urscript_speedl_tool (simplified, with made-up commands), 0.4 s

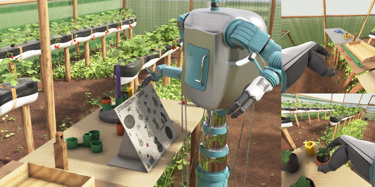R 11 706 2350, -57 82 2, 3 0 100, 71, tips 15 3 124, 21 90 125, 4 90 125. L 299 409 1130, -61 76 21, 33 0 95, 53, tips 15 -13 124, 21 -81 125, 4 -81 125. Base. Camera 1520, 0 30 95, 100 0 0

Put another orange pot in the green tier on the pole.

right: speedl(in_tool([0.000, -0.001, 0.045, 0.00, 0.00, 0.00]), a=5)
right: rq_move(64)
right: set_thumb([0.000, 0.000, 0.000])
right: set_index([0.000, 0.000, 0.000])
right: set_middle([0.000, 0.000, 0.000])
left: speedl(in_tool([0.000, 0.000, 0.000, 0.00, 0.00, 0.00]), a=5)
left: rq_move(113)
left: set_thumb([0.000, 0.000, 0.000])
left: set_index([0.000, 0.000, 0.000])
left: set_middle([0.000, 0.000, 0.000])
set_base([0.000, 0.000, 0.000])
